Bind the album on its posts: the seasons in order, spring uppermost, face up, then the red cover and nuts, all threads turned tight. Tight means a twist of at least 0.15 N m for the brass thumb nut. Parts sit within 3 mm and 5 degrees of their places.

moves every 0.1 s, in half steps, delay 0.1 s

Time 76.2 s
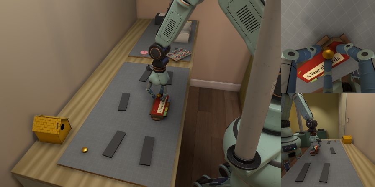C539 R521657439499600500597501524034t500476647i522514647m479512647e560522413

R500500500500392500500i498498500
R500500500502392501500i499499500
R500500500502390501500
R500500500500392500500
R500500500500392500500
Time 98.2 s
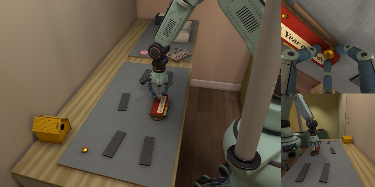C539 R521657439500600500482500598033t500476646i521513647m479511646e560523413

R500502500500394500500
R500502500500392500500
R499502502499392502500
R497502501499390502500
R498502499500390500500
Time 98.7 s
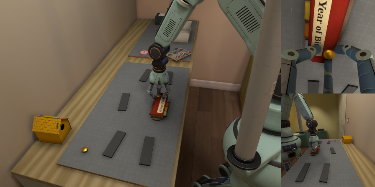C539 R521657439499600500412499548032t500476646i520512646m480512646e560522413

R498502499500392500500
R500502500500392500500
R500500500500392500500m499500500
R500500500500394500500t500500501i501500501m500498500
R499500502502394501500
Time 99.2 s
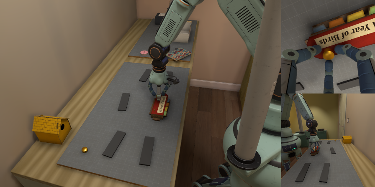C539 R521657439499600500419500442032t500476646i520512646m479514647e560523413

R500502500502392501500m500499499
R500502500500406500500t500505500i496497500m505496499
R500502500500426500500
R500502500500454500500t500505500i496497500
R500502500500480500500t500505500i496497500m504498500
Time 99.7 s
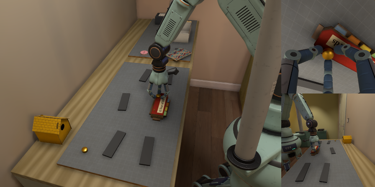C539 R521657439499600500489500401024t500481647i517510646m482510647e560522413

Rt500505500i496497500m500501500
R500502500500500500500t500499500i496497500
Rt500506497i493496496m508496496
R500504500500524500500t500513494i485491491m518490491
R500504500500566500500t500520489i477487484m526485484
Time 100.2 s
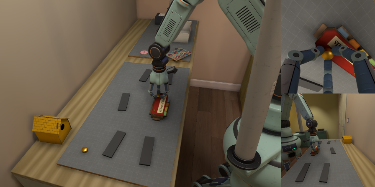C539 R521657439499600500487500401019t500484646i514508646m484510646e560523413

R500502500500594500500m524485485
R500502500500604500500t500519489i475488483m525483483
R500502500500604500500
R500502500500606500500i474490484m524482483
R500502500499604502500
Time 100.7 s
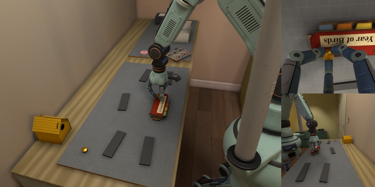C539 R521658439500600501413500451017t500485645i515506645m485510646e560523413

R499502502499604502500
R499502502500604500500
R499502502500606500500i473491484m523480483
R499502502499606502500i472494484m520476483
R501502503499604502500i471495484m518473483
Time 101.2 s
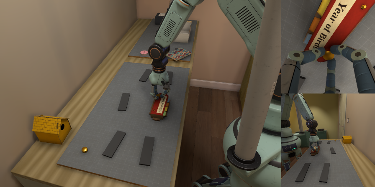C539 R521658439499600501410499544018t500485645i515505645m491516646e560523413

R501502503498606499500m515470482
R501502503498604499500
R501502503500606500500i473493484m515472483
R504502502500604500500
R504502502500604500500m515472483
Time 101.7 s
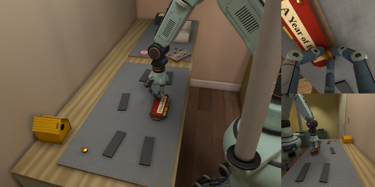C539 R520658439500600500487500599016t500483646i513507645m489512645e560523413

R503502499500604500500
R503502499502602501500
R503502499500604500500t501521489i475493485m514471482
R503502499500592500500
R503502499500574500500t501521489i475494485m514470482
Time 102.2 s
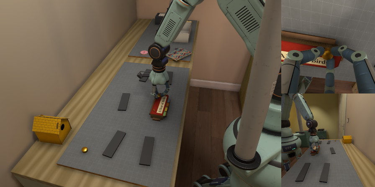C539 R521658440499600500572501569016t500483646i513507645m489512645e560523413

R501502498501546498500
R501502498501520498500
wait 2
Rt501511495i487496494m511487492
Rt500501500i499500500m501500500
Rt500498500i502501500m498501500
Rt500496500i503502500m496501500
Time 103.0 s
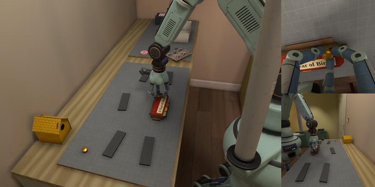C539 R521658440499600500585501553017t500483646i513508646m488513646e560523413

Rt500493500i506504500m493501500
Rt500492500i507505500m491500501
Ri508505500m490500501
Rt500499500i507504501m491499501
Ri506503501m492500501
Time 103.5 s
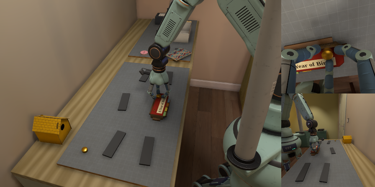C539 R521658439500600500585500553034t500473646i521513645m480513645e560523413

Rm493500502
Ri503501502m495500502
hold
Ri500499501m497500502
R497494496t500498501m495502502
R493478492t500498500i498499499
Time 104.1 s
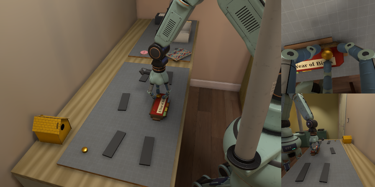C539 R521657439500600500585500553039t500475646i525514647m475512647e560522413

R478466480500498500500m499502500
R454466462500494500500m503500499
R437478447500476500500m504500499
R428488438500452500500
R430496439500436500500
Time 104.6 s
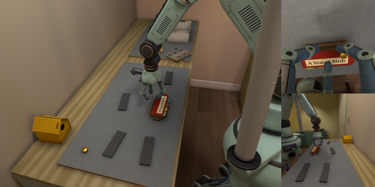C539 R508650428500600501573500568039t500473646i524514646m476514647e557520405

R435500441499426502500
R436500444499422502500
R439500447500424500500
R440502446500422500500
R438502445500422500500
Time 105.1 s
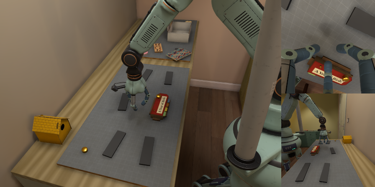C539 R490650413500600501510499599039t500473646i524514646m476514647e548525397

R439500447497424501500
R440500446497424501500
R438500445499422502500
R438502445500420500500
R438502445500422500500
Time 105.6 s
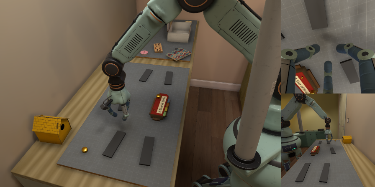C539 R474650398500600500441500580039t500473646i524514646m476514647e539532389

R439504447499424502500
R441506448499424502500
R439506447500422500500
R440508446500422500500
R438510445500420500500
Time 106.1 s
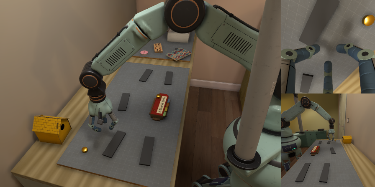C539 R457651383500600500402500520039t500473646i524514646m476514647e529543381

R437512447499430502500
R436512444499438502500
R443512447500454500500
R455508460500478500500
R472506475499492502500
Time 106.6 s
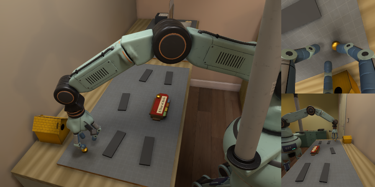C539 R441654369501600501404501471039t500473646i524514646m476514647e521560372

R489502490
hold
hold
hold
R499512502
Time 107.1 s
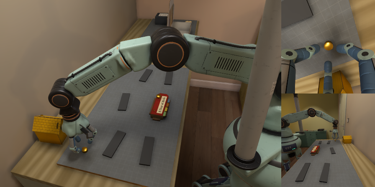C539 R440654368500600500405500470039t500473646i524514646m476514647e521562371

R497526501
R498534499
R498534499
R500528500
R500522500
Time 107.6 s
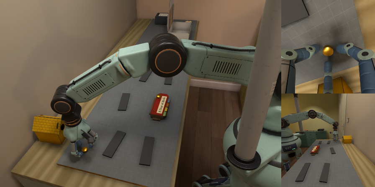C539 R439662368500600500404500470039t500473646i524514646m476514647e519566371

hold
R500504500
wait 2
Rt500504500i496498500m504498500
hold
Rt500504500i496498500
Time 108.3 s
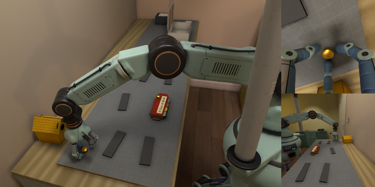C539 R439664368500600500404500470038t500474646i523513646m476514647e519568371

Rt500504500i496498500m505497499
Rt500504500i496498500
Rt500504500i496498500m505497499
Rt500504500i496497500m504498500
Rt500504500i496497500m504498500
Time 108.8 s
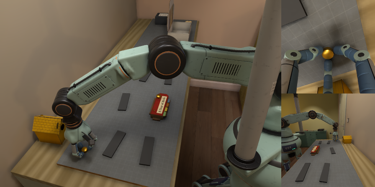C539 R439664368500600500404500470024t500481646i517511647m482511646e519568371

R501502503t500504500i496497500
Rt500499500i499499499m504498500
Rt500502498i495496497m503498498
Rt500506497i491494495m507495496
Rt500510496i488492494m509494495
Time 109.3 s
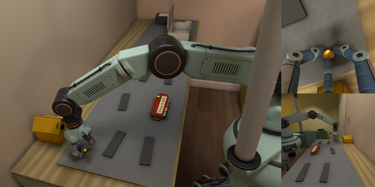C539 R439664368500600500404500470021t500482646i516510646m484509646e519568371

hold
R500494500t500508497
R500484500i489494495m509494495
R500474500i490494495
R500470500
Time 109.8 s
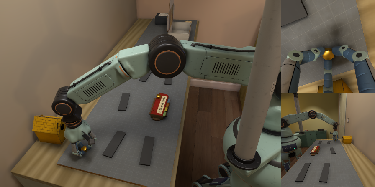C539 R439662368500600500404500470018t500484646i515509646m485509646e520566371

R500476500
R500488500
hold
hold
R515494510
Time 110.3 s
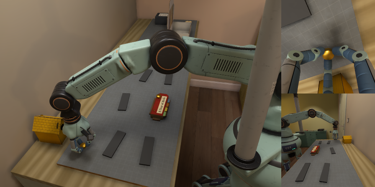C539 R439658368500600500404500470018t500483646i515509646m485508646e520564371

R532488520500494500500
R550480534500478500500
R564476543500460500500
R570474544500444500500
R566476542501432498500
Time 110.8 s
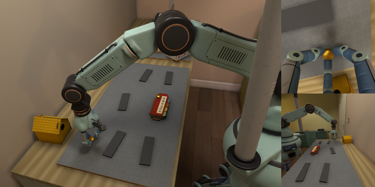C539 R449654375499600500411499455018t500483646i515509646m485508646e525549376

R566478542501426498500
R565482541501426498500
R565482544501424498500
R565484544501424498500
R567486544500426500500
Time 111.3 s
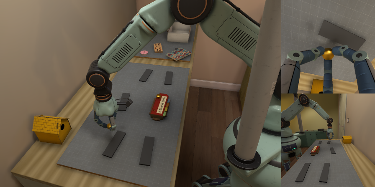C539 R469648387499600500465500406018t500483646i515509646m485508646e538530385

R568490543501426498500
R566492542501424498500
R566496542499426497500t500508496i491493496m509495496
R565498544501428498500
R567498544500426500500
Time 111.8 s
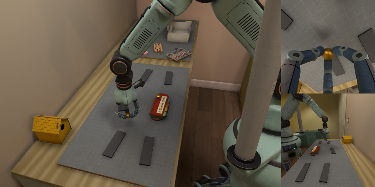C539 R488646399500600500534500406018t500484646i515509646m485509646e549521391

R566498542500426500500
R568500543501426498500
R569502545501438498500
R568506543500452500500
R553508533500472500500
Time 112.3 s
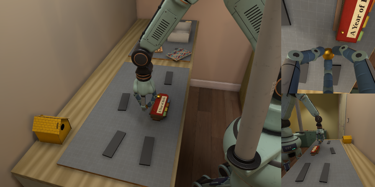C539 R507646411499600500583501444018t500484646i515509647m485509646e559515397

R535512524
R516508512501498498500
hold
hold
hold
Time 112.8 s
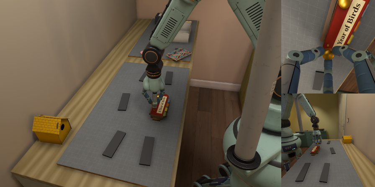C539 R513648415500600500587500451018t500484646i515509647m485509646e560515399

R500506500504500497500
R498514499506500496500
R498522499505500494500
R498526499505500494500
R498524499i490494495
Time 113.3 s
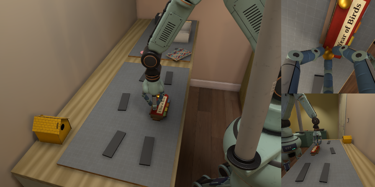C539 R513653415504600504587499451018t500484646i515509647m485509646e556518399

R500518500
R502508501
hold
R500500500
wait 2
R500502500
R500504500
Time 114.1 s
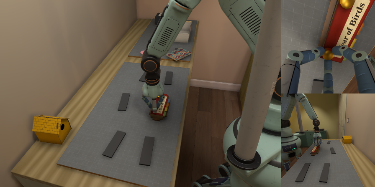C539 R513655415504600505587499451018t500484646i515509647m485509646e554520399

R500506500
R500506500
R500508500
R500508500
hold
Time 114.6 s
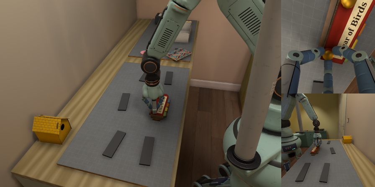C539 R513657415504600505587499451018t500484646i515509646m485509646e553521400

hold
R500502500501544503500t500512494i485490491m514491492
R500502500501588507500t500515493i481488489m517489490
R500502500501606507500i481489488
R500502500499608506500t500515492
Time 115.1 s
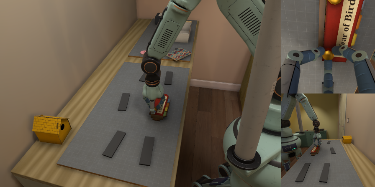C539 R513657415503600504561501421017t500484646i515508646m485509645e554520400

R500502500499606506500
R498502499498604504500
R498502499498604504500
R500502500498606504500
R500502500498604504500
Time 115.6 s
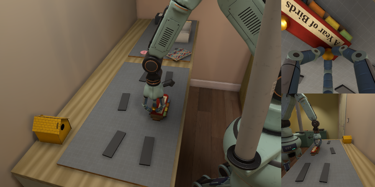C539 R513657415501600501475501403017t500484646i514508646m485508645e555520401

R500502500499604502500
R500500500500604500500
R500502500500606500500
R500502500500606500500i482491490
R500500500500606500500
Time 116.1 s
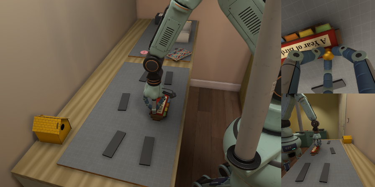C539 R513657415499600501403499477017t500484645i514508645m485508646e555520401

R500502500500604500500
R500502500500604500500m518489489
R502500501500606500500
R502502501500604500500
R502502501500606500500
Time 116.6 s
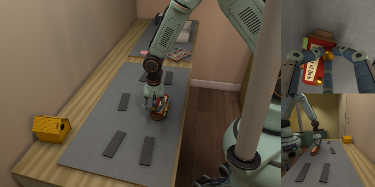C539 R513657415500600501427499568017t500484645i514509646m485508646e555520401

R500500500499606502500
R500502500499606502500
R502502501498604499500
R502500501498602499500
R501502498500606500500
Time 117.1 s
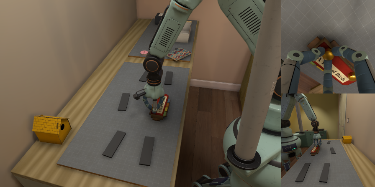C539 R513657415499600500516500599017t500484645i514509646m485508646e555520401

R501502498500606500500
R501500498498606499500
R500502500498604499500
R501502498500600500500t500511495i486492493m514491492
R501500498500584500500t500504498i495497498m505497498
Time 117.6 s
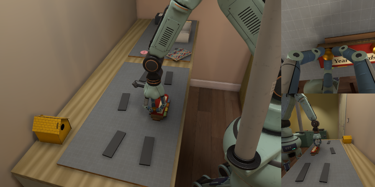C539 R513657415499600500591500540017t500484645i514509646m485508646e555520401

R501502498500558500500t500499500i501501500m499501500
R500502500500532500500t500497500i502502500m497502500
Rt500496500i503502500m496502500
hold
Ri502501500
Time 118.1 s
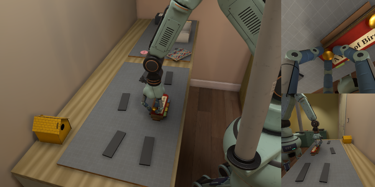C539 R513657415499600500600501504024t500480646i517510646m482510646e555520401

R500500500500492500500i502501500
R500500500500456500500i501501500
R500498500500416500500
R500498500500398500500
R500500500500394500500t500499500i501500500
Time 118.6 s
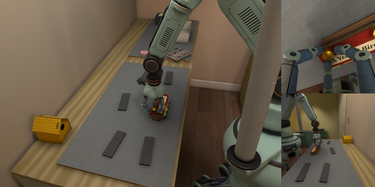C539 R513657415500600500589500546027t500479646i519511646m480511646e555520401

R500500500500396500500t500498500
R500500500500394500500t500498501i502500501m499501501
R500500500500394500500t500498501
R500500500500394500500
R500500500500392500500t500499500
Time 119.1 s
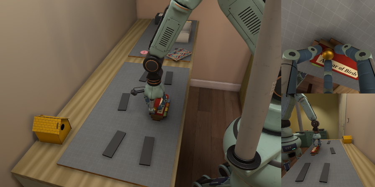C539 R513657415500600500511500599031t500477647i520511647m480512647e555520401

R500500500500394500500
R500500500500396500500
R500500500500394500500
R500500500500392500500
R500500500500396500500
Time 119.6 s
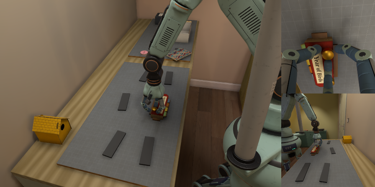C539 R513657415499600500422499562032t500476647i521511647m479512647e555520401

R500500500500396500500
R500500500500394500500
R500500500500394500500
R500500500500394500500
R500500500502396501500
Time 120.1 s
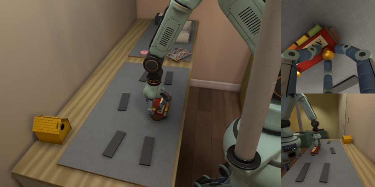C539 R513657415499600500405499469032t500476647i521511647m479512647e555520401

R500500500502392501500
R500500500500392500500
R500500500501394498500
R500500500501394498500
R498500499500394500500
